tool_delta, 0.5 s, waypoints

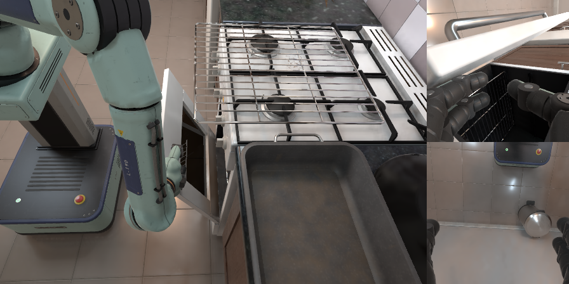R -866 221 80, 0 100 0, 100 0 4, 152, tips 0 -92 177, 15 90 178, -15 90 178. L -73 677 382, 10 65 76, 9 -76 64, 24, tips 0 24 176, 15 -22 178, -15 -22 178. Camera 1379, 4 82 56, 100 -5 0

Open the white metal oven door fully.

R500500500 L588454522507502499500t500500500i500499500m500500500
